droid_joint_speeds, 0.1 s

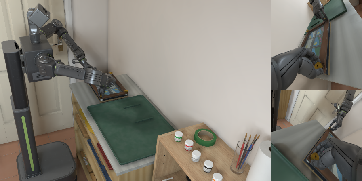R joints 93 49 -123 101 127 -39 -72, 442 -151 895, -1 0 -100, -11 99 0, 18, tips 12 24 104, 20 55 104, 4 54 104, -8 33 50, -18 33 45. L joints 99 55 -133 119 54 -22 32, 440 158 896, 0 0 -100, -61 79 1, 17, tips 14 -25 104, 20 -53 105, 5 -55 104, -8 -34 50, -17 -33 45. Torso joints 768. Base. Camera -143 -1773 2000, 40 75 -52, 90 -44 6

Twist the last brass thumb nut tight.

[0.19, 0.03, -0.33, 0.24, -0.38, 0.56, 0.80, 0.97, 0.002, 0.012, -0.010, 0.002, -0.011, -0.006, 0.000, 0.000, 0.000, 0.000, 0.000, 0.000, 0.000, 0.000, 0.000, -0.27, 0.24, 0.40, 0.01, 0.37, -0.29, -0.56, 0.97, -0.001, 0.017, 0.010, 0.004, -0.010, 0.005, 0.000, 0.000, 0.000, 0.001, 0.001, -0.009, 0.000, 0.000, 0.000, 0.013, 0.000, 0.000, 0.00]
